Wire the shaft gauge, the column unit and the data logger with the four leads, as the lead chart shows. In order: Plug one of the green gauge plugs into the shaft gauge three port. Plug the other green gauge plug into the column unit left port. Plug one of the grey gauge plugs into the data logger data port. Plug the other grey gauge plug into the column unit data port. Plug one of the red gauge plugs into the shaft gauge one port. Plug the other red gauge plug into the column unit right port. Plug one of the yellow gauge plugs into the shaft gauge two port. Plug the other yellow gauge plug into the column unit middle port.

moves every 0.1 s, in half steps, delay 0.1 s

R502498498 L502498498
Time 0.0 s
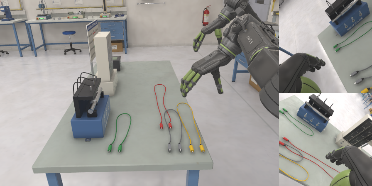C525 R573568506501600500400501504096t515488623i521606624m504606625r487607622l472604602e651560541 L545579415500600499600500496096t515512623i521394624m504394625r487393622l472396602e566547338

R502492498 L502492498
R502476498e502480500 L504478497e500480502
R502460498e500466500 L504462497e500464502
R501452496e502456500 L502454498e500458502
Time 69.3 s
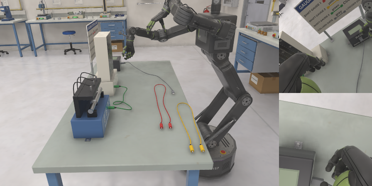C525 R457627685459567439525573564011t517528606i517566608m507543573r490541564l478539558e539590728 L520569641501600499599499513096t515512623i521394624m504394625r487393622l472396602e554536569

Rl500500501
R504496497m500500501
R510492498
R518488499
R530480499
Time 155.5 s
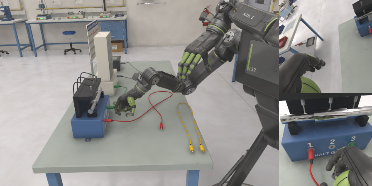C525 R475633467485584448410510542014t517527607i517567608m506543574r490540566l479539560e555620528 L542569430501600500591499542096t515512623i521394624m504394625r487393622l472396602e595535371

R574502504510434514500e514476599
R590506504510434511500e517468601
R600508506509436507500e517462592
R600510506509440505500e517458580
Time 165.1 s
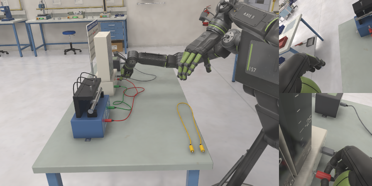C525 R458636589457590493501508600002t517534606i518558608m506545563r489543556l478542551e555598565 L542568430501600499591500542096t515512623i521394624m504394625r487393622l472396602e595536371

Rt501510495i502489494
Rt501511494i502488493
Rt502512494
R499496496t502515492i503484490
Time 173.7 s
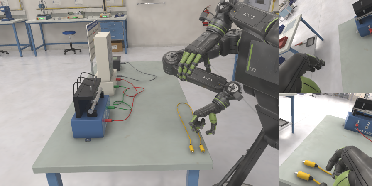C525 R555638435485589456401484502015t517526606i517568608m506544574r490540566l479539559e532581502 L542569430501600500591499542096t515512623i521394624m504394625r487393622l472396602e595536371

R494520452500492498500
R495524458
R499524470498498500500
R501522484e508526499
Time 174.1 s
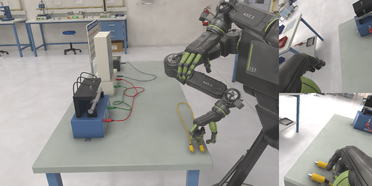C525 R554643426487589456401485498015t518526606i517568608m506544574r490540566l479539559e533583498 L542569429501600500591499542096t515512623i521394624m504394625r487393622l472396602e595536371

R503516493e507526505
R502510500e503516506
R500504500e501506504
hold
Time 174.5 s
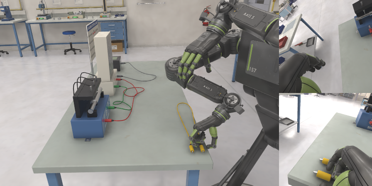C525 R554646424487588455401484498015t518526606i517568608m506544574r490540566l479539559e535587498 L542569429501600500591499542096t515512623i521394624m504394625r487393622l472396602e595536371

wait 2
R502500502
R502502502t499500500
R502506502
R500498502
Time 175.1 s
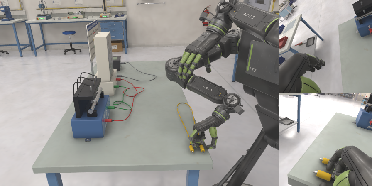C525 R554647424487588455401484498014t518527606i517568608m506544574r490540566l479539559e535588498 L542569429501600500591499542096t515512623i521394624m504394625r487393622l472396602e595536371

R500496502
Rt499499501
hold
hold
hold
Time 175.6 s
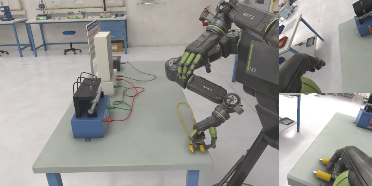C525 R554646424487588455401485498014t517526606i517568608m506544574r490540566l479539559e535588498 L542569429501600500591499542096t515512623i521394624m504394625r487393622l472396602e595536371

Rt500505500i500495500
R500502500500500498500
R500502500501500494500i501495500
R498500502502500488500i500495500
R496500501501500484500i501495500
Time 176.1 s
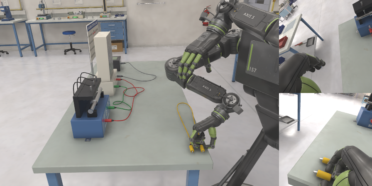C525 R554647424490589456401488498007t517531606i518563608m506544574r490540566l479539559e535588499 L542569429501600500591499542096t515512623i521394624m504394625r487393622l472396602e595536371

R494500501499500482500t500501500i501495500
R496500501499500484500t500503500i500495500
Rt500499500i500497500
Rt500502499i500498498
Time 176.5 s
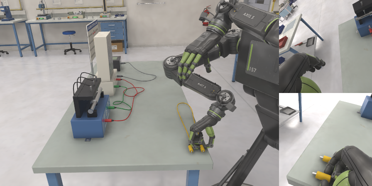C525 R553647424501590456400500498003t517532606i518558609m506544574r490540566l479539559e533587504 L542569429501600500591499542096t515512623i521394624m504394625r487393622l472396602e595536371

Rt501505497i501495496m500500497r500500497l500501498
Rt501508497i501493496l501500497
Rm500500497r500500497l501500497
Rt500507497i501492496m500500497r500500497l501500498
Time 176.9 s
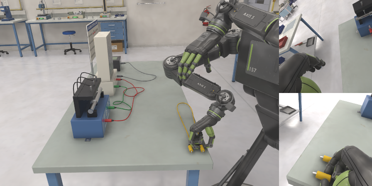C525 R553647424501590456400500498002t518534606i518557607m506544571r490540563l479539557e533587504 L542569429501600500591499542096t515512623i521394624m504394625r487393622l472396602e595536371

Rm500500497l500500498
Rm500500497r500500497l500500498
hold
R502494502t501511495i502488494m500500497r500501497l500501498
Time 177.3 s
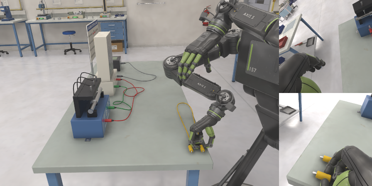C525 R553647424501590456400500498001t518534606i518557608m506544568r490540560l479539554e533587504 L542569429501600500591499542096t515512623i521394624m504394625r487393622l472396602e595536371

R502488502t501512494i502487493m500500497
R500476502500504500500t501513494m500500497r500501498l500501498
R499462504500506500500i501486492m500501498r500501498
R491458510500512500500t503513493i497488492m500501498l500501499
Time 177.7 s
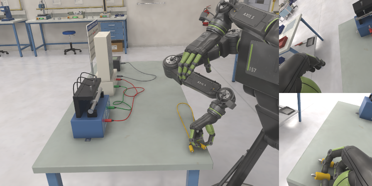C525 R553644424500590456400500500000t515534606i525555608m506544564r490541557l478540552e533586504 L542569429501600500591499542096t515512623i521394624m504394625r487393622l472396602e595536371

R479460518498518500500r500501499l500501499e493480507
R464470528498524498500
R450482539500530498500
R440492544498536498500
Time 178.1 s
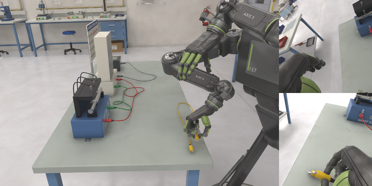C525 R546637429494589455401501515001t517534606i518556608m506545563r490542556l478541551e532583506 L542569429501600500591499542096t515512623i521394624m504394625r487393622l472396602e595536371

R437494547498538498500e496498537
R435494547498538498500e496492535
R434494545498538498500e497496533
R436496545500538498500e497498533
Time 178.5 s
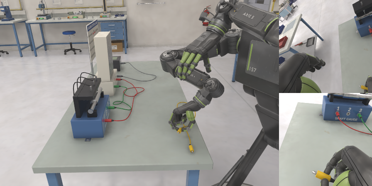C525 R531636439483589457409503542001t517534606i518556608m506545563r490542556l478541551e531582514 L542569430501600500591499542096t515512623i521394624m504394625r487393622l472396602e595535371

R437496547500536498500e499496531
R435494547498536498500e499494531
R434494545498538498500
R436494545500538498500
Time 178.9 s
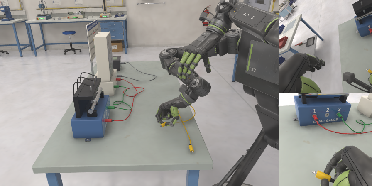C525 R516635449473589463424505565001t517534606i518556608m506545563r490542556l478541551e531581521 L542569430501600500591499542096t515512623i521394624m504394625r487393622l472396602e595536371

R436494545500538498500
R434494545498538500500
R436494545498536500500e500492510
R436492545498536498500e497486509
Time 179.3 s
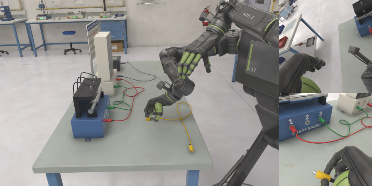C525 R502635460465589471446506584001t517534606i518556608m506545563r490542556l478541551e531582525 L542569430501600500591499542096t515512623i521394624m504394625r487393622l472396602e595536371

R434492543498536498500
R436494543500538498500
R436494543500538498500
R437498537498534498500
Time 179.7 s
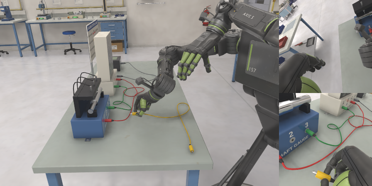C525 R486634470459589481472507596001t517534606i518556608m506545563r490542556l478541551e531580527 L542569430501600500591499542096t515512623i521394624m504394625r487393622l472396602e595536371

R438502528498530500500
R444506519500524500500
R453508510500518500500
R466508502500512500500
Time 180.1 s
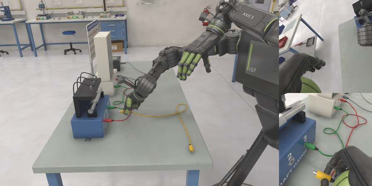C525 R473635476457590489492508599001t517534606i518556608m506545563r490542556l478541551e530580522 L542569430501600499591499542096t515512623i521394624m504394625r487393622l472396602e595536371

R477506498498506500500
R489502498
hold
hold
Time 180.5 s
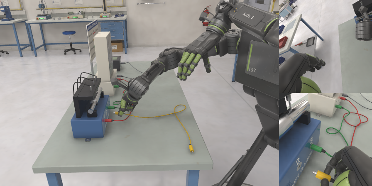C525 R468637476457590490497509600001t517534606i519556608m506545563r490542556l478541551e530581517 L542569430501600500591499542096t515512623i521394624m504394625r487393622l472396602e595536371

hold
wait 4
R504496497
hold
hold
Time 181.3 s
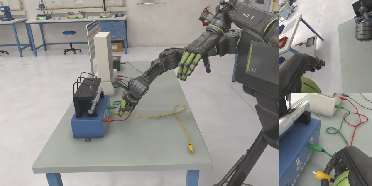C525 R468637476457590490496509600001t517534606i519556608m506545563r490542556l478541551e530581517 L542569430501600500591499542096t515512623i521394624m504394625r487393622l472396602e595536371

R500496500
R494496501501502496500
R488498502501502492500
R480498499500500488500
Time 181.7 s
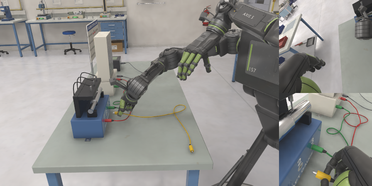C525 R467637476458591491498509600001t517534606i519556608m506545563r490542556l478541551e530581516 L542569430501600500591499542096t515512623i521394624m504394625r487393622l472396602e595536371

R474498500500500486500
R476498500
R482498501499500496500
R488498500
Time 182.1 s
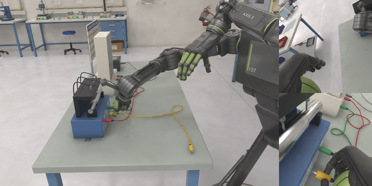C525 R461637476466593491498509600001t517534606i519556608m506545563r490542556l478541551e530579510 L542569430501600500591499542096t515512623i521394624m504394625r487393622l472396602e595536371

R494496499
R498496498
R498496498
hold
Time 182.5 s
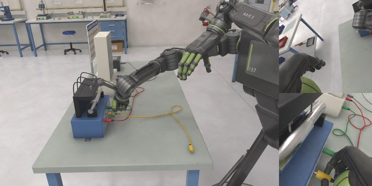C525 R460637476466594491498509600001t517534606i518556608m506545563r490542556l478541551e531579507 L542568430501600499591500542096t515512623i521394624m504394625r487393622l472396602e595536371

hold
R510496500
R520496501e496496515
R527498502
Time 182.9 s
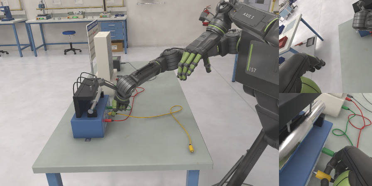C525 R461637476466594491498509600001t518534606i519556608m506545563r490542556l478541551e530579508 L542569430501600500591499542096t515512623i521394624m504394625r487393622l472396602e595536371

R527496502
R519498503
R510498500
hold
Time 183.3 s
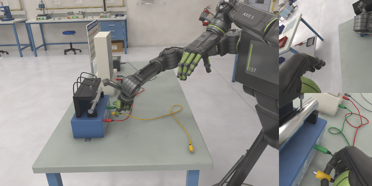C525 R465637477466594491498509600001t518534606i519556608m506545563r490542556l478541551e530579512 L542569430501600500591499542096t515512623i521394624m504394625r487393622l472396602e595536371

hold
R496496499
R490496500502498500500
R486496498
R486498498500498500500
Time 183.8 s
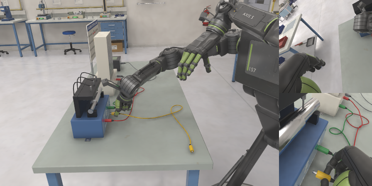C525 R463637477466594491498509600001t518534606i519556608m506545563r490542556l478541551e530579511 L542569430501600500591499542096t515512623i521394624m504394625r487393622l472396602e595536371

R488498498
R490496500
R494496499
hold
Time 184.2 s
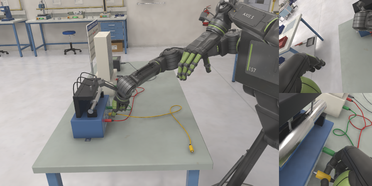C525 R460638476467594491497509600001t518534606i519556608m506545563r490542556l478541551e530578508 L542569430501600500591499542096t515512623i521394624m504394625r487393622l472396602e595536371

hold
hold
R508498501
R518496501
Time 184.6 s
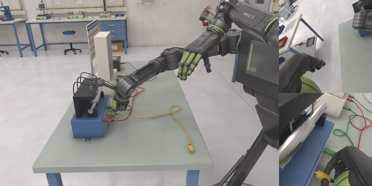C525 R460638476467594491497509600001t517534606i518556608m506545563r490542556l478541551e530578507 L542569430501600500591499542096t515512623i521394624m504394625r487393622l472396602e595536371

R527498502
R529496501
R519496503
hold
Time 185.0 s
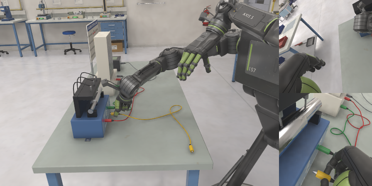C525 R464638476466594491497509600001t518534606i519556608m506545563r490542556l478541551e530579512 L542569430501600500591499542096t515512623i521394624m504394625r487393622l472396602e595536371

hold
hold
R498498498500498500500
R493498497500496500500
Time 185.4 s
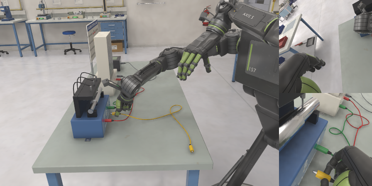C525 R464638477467594491497509600001t518534606i519556608m506545563r490542556l478541551e530579512 L542569430501600500591499542096t515512623i521394624m504394625r487393622l472396602e595536371

R488496498
R486496498500498500500
R488496498
R490496500
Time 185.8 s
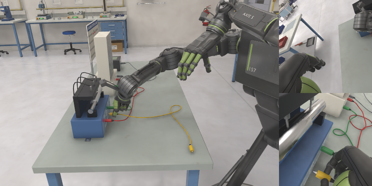C525 R461638476467594490495509599001t518534606i519556608m506545563r490542556l478541551e530579510 L542569430501600500591499542096t515512623i521394624m504394625r487393622l472396602e595536371

R494496499
R498496498
hold
hold
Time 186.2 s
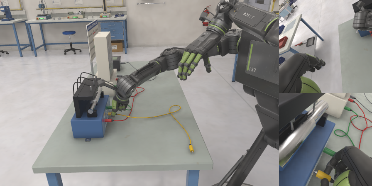C525 R460638476467594490495509599001t518534606i518557608m506545563r490542556l478541551e530579508 L542568430501600499591500542096t515512623i521394624m504394625r487393622l472396602e595536371

hold
R496496499t502519489i504481487
R492496499500502500500t503523485i506477482r499501500
R489496498500506500500t503524485
R489494498500508500500t504524484i506476481
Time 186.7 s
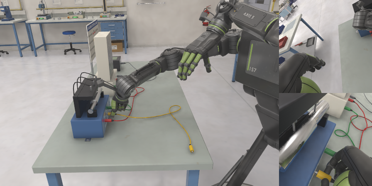C525 R459638476467594491496509600001t517535606i518557608m506545563r490543556l478541551e531579507 L542568430501600499591500542096t515512623i521394624m504394625r487393622l472396602e595536371

R490494500498508502500t504524485
R488494500498510502500
R486496500500510500500
R486494500500510500500
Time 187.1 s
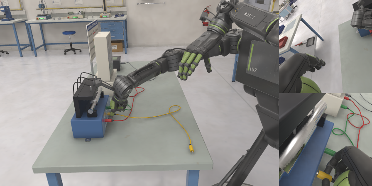C525 R458637476467594493503509600001t515535605i518557608m506545563r489543556l478541551e531578502 L542568430501600500591500542096t515512623i521394624m504394625r487393622l472396602e595536371

R486494502500508502500
hold
R492496501
R488496502
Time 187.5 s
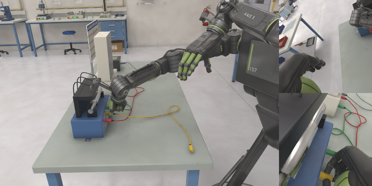C525 R457637476466594495508508599000t514536605i518557609m506545563r489543556l478541551e533577495 L542569429501600500591499542096t515512623i521394624m504394625r487393622l472396602e595536371

R488496502498500500500
hold
R488498500
R488498500500500502500
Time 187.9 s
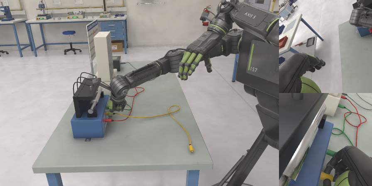C525 R456637476466594494509509599000t513536605i518557609m506545563r489543556l478541551e533577493 L542568429501600500591500542096t515512623i521394624m504394625r487393622l472396602e595536371

hold
R490498502
hold
hold
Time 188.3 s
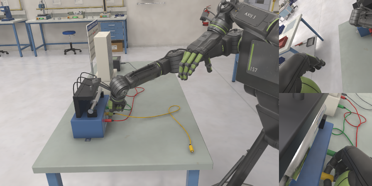C525 R456637476466594495509509599000t512536605i518557609m506545563r489543556l478541551e534577492 L542568429501600500591500542096t515512623i521394624m504394625r487393622l472396602e595536371

R502500502
R507498503t507518490i505480487
R507498503t502507497i502493497
Rt499499499i500501500
